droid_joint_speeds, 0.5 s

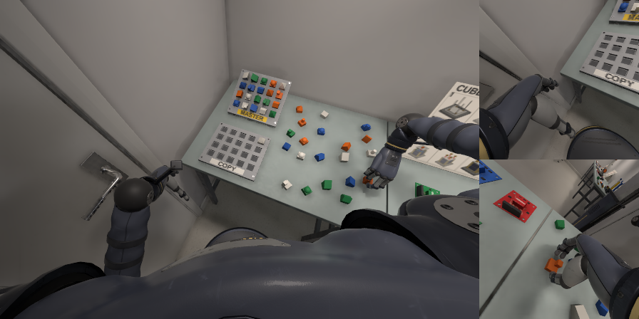R joints 48 81 -84 74 109 -88 -159, 276 -556 36, 0 0 -100, -83 55 0, 38, tips 15 20 124, 24 73 125, 6 74 125, -10 40 66, -21 39 60. L joints -14 13 -14 140 1 -93 49, 355 154 93, -5 -32 -94, -91 -37 17, 96, tips 15 12 123, 21 -106 124, 4 -106 125, -13 -107 122, -28 -104 102. Torso joints 739. Base. Camera 115 -11 652, 47 -8 -88, -17 -99 0

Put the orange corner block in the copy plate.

[-0.04, -0.06, -0.01, -0.07, 0.00, 0.05, -0.03, 0.75, 0.000, 0.013, 0.000, 0.000, -0.017, 0.000, 0.000, -0.019, 0.000, -0.002, 0.000, 0.001, 0.000, 0.000, 0.000, 0.00, 0.00, 0.00, 0.00, 0.00, 0.00, 0.00, 0.00, 0.000, 0.000, 0.000, 0.000, 0.000, 0.000, 0.000, 0.000, 0.000, 0.000, 0.000, 0.000, 0.000, 0.000, 0.000, 0.000, 0.000, 0.000, 0.000]
